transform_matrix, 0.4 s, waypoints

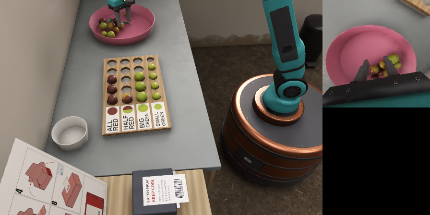R 865 -142 85, 0 1 -100, 72 69 0, 42. Camera 703 901 721, -1 -64 -77, -100 1 0
matrix: -0.693 0.721 -0.002 0.865 0.721 0.693 0.008 -0.142 0.007 0.004 -1.000 0.085; gripper: 0.042

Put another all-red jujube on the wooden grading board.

matrix: -0.589 0.808 -0.004 0.920 0.808 0.589 0.006 -0.247 0.007 0.001 -1.000 0.072
